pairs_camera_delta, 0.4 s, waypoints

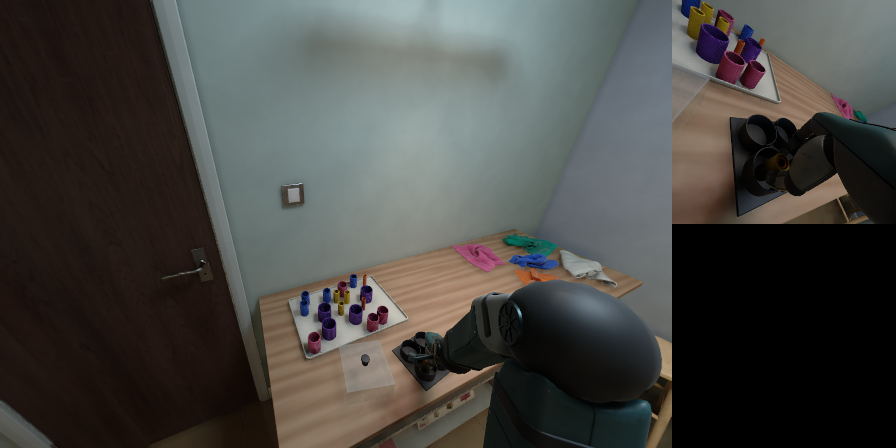R 287 425 698, 1 89 45, 28 -44 85, 13, tips 15 27 124, 15 65 125, 7 44 65. Base. Camera 1530, 0 -90 -44

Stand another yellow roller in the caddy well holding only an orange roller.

position x=+0 y=+0 z=+0 rotation rx=+0.0 ry=+0.1 rz=+0.0 grip=+8 thumb thumb_x=+0 thumb_y=-5 thumb_z=+0 index index_x=+0 index_y=+6 index_z=+0 middle middle_x=+0 middle_y=+0 middle_z=+6 | base forward=+0 left=+0 turn_left=+0.0
